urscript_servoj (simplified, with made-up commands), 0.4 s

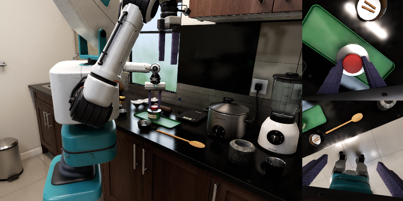R joints 154 -5 -119 59 -21 103 -126, 371 29 433, 0 0 -100, 0 -100 0, 128. L joints 97 70 -97 95 -88 90 -79, 452 420 86, 0 0 -100, -97 24 0, 48. Torso joints 390. Base. Camera 45 -776 511, 29 91 -29, 95 -30 2
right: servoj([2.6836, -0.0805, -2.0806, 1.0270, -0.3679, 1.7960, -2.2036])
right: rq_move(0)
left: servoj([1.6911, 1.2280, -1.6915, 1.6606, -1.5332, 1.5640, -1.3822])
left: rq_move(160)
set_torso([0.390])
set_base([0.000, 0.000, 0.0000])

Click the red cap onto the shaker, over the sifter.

right: servoj([2.6834, -0.0796, -2.0809, 1.0299, -0.3682, 1.7933, -2.2030])
left: servoj([1.6807, 1.2284, -1.6935, 1.6603, -1.5379, 1.5520, -1.3832])
left: rq_move(180)
set_base([0.000, 0.000, 0.0001])
